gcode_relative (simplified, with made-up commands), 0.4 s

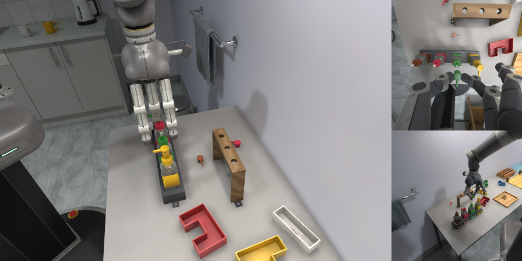R 350 381 236, -1 1 -100, 78 -63 -1, 13, tips 0 -18 175, 30 95 176, 0 19 177, -30 98 175. Base. Camera 770 63 578, -53 57 -63, 77 63 -7

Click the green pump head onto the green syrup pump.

G91 G1 X0.0 Y1.1 Z-7.6 A-0.4 B-0.3 C0.5 S0.0
